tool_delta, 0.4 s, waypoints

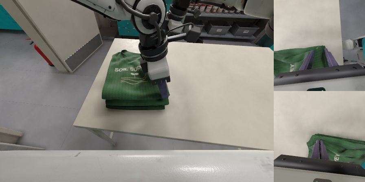R 126 323 480, -18 98 0, 0 0 -100, 4. L 104 311 227, 34 94 0, 0 0 -100, 47. Base. Head 0 55. Camera 1224, 0 82 58, 100 0 0

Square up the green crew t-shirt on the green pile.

R500500500500500500502 L492500521500500500500 B500500500
